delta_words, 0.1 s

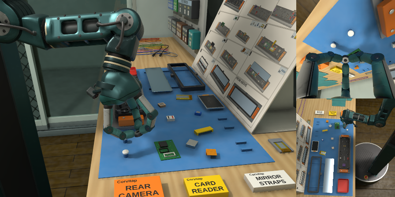R -28 319 511, 34 93 -12, 84 -24 50, 17, tips 0 -18 136, 15 8 136, -14 8 136. Base. Camera 370, -1 41 91, 100 2 0

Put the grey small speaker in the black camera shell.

R left 6 up 4 away 18 tipaway 5 cw 13 tipright 6 close 15t500505497i494496496m506496496 B500500500
